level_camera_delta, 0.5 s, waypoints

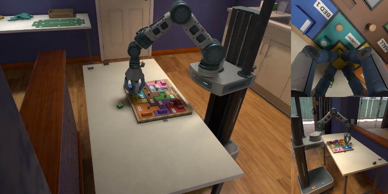R -47 664 1047, 0 100 0, 28 0 -96, 17, tips 0 -18 156, 17 0 158, 0 18 157, -18 0 157. Base. Camera 729, 1 56 83, 100 -3 0

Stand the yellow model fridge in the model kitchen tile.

R500503500500500501485t500508496i483500491m500485493r516500492 B500500500
